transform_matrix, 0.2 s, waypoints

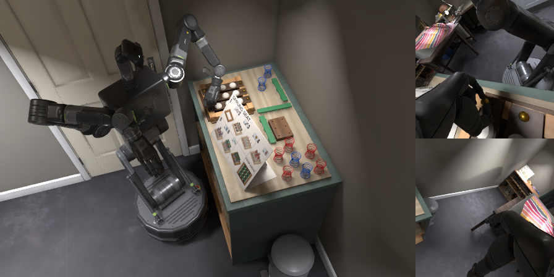R 398 -175 463, 0 0 -100, 100 0 0, 96, tips 15 -12 123, 21 106 124, 4 106 125, -13 107 122, -28 104 102. L 47 409 85, 1 -2 -100, -30 95 -2, 3, tips 20 -35 106, 18 -61 107, 7 -45 63, -10 -43 56, -22 -42 51. Base. Camera 1188 -463 1607, -50 36 -79, 66 75 -8
right matrix: 0.000 1.000 -0.001 0.398 1.000 0.000 0.001 -0.175 0.001 -0.001 -1.000 0.463; gripper: 0.096; thumb: 0.015 -0.012 0.123; index: 0.021 0.106 0.124; middle: 0.004 0.106 0.125; ring: -0.013 0.107 0.122; little: -0.028 0.104 0.102
left matrix: -0.955 -0.297 0.006 0.047 -0.297 0.955 -0.016 0.409 -0.001 -0.017 -1.000 0.085; gripper: 0.003; thumb: 0.020 -0.035 0.106; index: 0.018 -0.061 0.107; middle: 0.007 -0.045 0.063; ring: -0.010 -0.043 0.056; little: -0.022 -0.042 0.051
base: 0.000 0.000 0.000

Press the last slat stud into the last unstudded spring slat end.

right matrix: 0.000 1.000 -0.001 0.397 1.000 0.000 0.001 -0.175 0.001 -0.001 -1.000 0.463
left matrix: -0.955 -0.297 0.007 0.047 -0.297 0.955 -0.015 0.408 -0.002 -0.017 -1.000 0.076; gripper: 0.000; thumb: 0.022 -0.055 0.095; index: 0.023 -0.041 0.093; ring: -0.010 -0.043 0.055; little: -0.021 -0.042 0.051
